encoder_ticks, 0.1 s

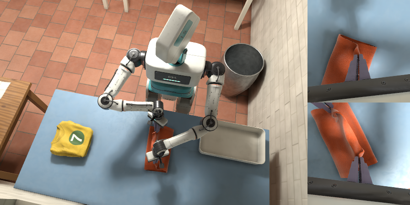R joints 79 24 -97 123 61 -87 134, 360 -42 75, 23 4 -97, -52 -84 -16, 4. L joints 77 4 -86 62 -107 79 90, 563 -17 65, 13 -6 -99, 51 -85 12, 4. Torso joints 388. Base. Camera 806 9 1536, -40 -7 -91, -19 98 1
2943,2319,943,3450,2744,1063,3571,4,2927,2093,1064,2751,830,2949,3071,4,388,0,0,2048

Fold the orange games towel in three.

2921,2330,942,3428,2747,1068,3616,0,2912,2078,1060,2735,811,2932,3142,6,387,0,0,2048
